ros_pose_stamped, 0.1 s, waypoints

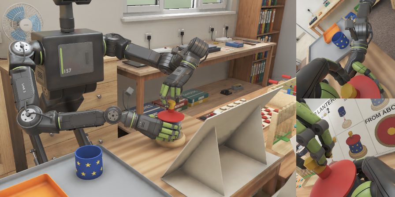R 561 159 871, 0 94 -34, 100 0 0, 81, tips 15 -1 124, 21 94 125, 4 94 125, -12 94 122, -28 96 107. L 560 165 965, 0 0 -100, -3 100 0, 42, tips 15 -18 124, 24 -75 125, 6 -75 125, -10 -40 66, -21 -39 60. Base. Camera 1316 -549 1373, -73 58 -36, 61 79 3
right_pose: {position: {x: 0.5613, y: 0.1592, z: 0.8713}, orientation: {x: -0.579, y: -0.577, z: -0.407, w: 0.408}}
right_gripper: {position: 0.0806}
right_thumb: {thumb_x: 0.0152, thumb_y: -0.0014, thumb_z: 0.1243}
right_index: {index_x: 0.0211, index_y: 0.0938, index_z: 0.1254}
right_middle: {middle_x: 0.0040, middle_y: 0.0945, middle_z: 0.1253}
right_ring: {ring_x: -0.0124, ring_y: 0.0941, ring_z: 0.1217}
right_little: {little_x: -0.0282, little_y: 0.0961, little_z: 0.1066}
left_pose: {position: {x: 0.5604, y: 0.1646, z: 0.9652}, orientation: {x: -0.018, y: 1.000, z: -0.002, w: 0.001}}
left_gripper: {position: 0.0418}
left_thumb: {thumb_x: 0.0149, thumb_y: -0.0184, thumb_z: 0.1245}
left_index: {index_x: 0.0237, index_y: -0.0751, index_z: 0.1253}
left_middle: {middle_x: 0.0058, middle_y: -0.0752, middle_z: 0.1252}
left_ring: {ring_x: -0.0097, ring_y: -0.0403, ring_z: 0.0661}
left_little: {little_x: -0.0215, little_y: -0.0391, little_z: 0.0600}
base: {forward: 0.0000, left: 0.0000, turn_left: 0.000}

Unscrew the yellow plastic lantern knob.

right_pose: {position: {x: 0.5612, y: 0.1583, z: 0.8717}, orientation: {x: -0.579, y: -0.577, z: -0.407, w: 0.408}}
right_gripper: {position: 0.0645}
right_thumb: {thumb_x: 0.0151, thumb_y: 0.0036, thumb_z: 0.1244}
right_index: {index_x: 0.0210, index_y: 0.0906, index_z: 0.1255}
right_middle: {middle_x: 0.0040, middle_y: 0.0904, middle_z: 0.1253}
right_ring: {ring_x: -0.0125, ring_y: 0.0893, ring_z: 0.1217}
right_little: {little_x: -0.0272, little_y: 0.0934, little_z: 0.1079}
left_pose: {position: {x: 0.5602, y: 0.1647, z: 0.9657}, orientation: {x: -0.018, y: 1.000, z: -0.002, w: 0.001}}
left_gripper: {position: 0.0416}
left_thumb: {thumb_x: 0.0150, thumb_y: -0.0182, thumb_z: 0.1245}
left_index: {index_x: 0.0237, index_y: -0.0752, index_z: 0.1253}
left_middle: {middle_x: 0.0058, middle_y: -0.0745, middle_z: 0.1254}
left_ring: {ring_x: -0.0098, ring_y: -0.0399, ring_z: 0.0654}
left_little: {little_x: -0.0206, little_y: -0.0394, little_z: 0.0595}
base: {forward: -0.0002, left: 0.0001, turn_left: 0.000}
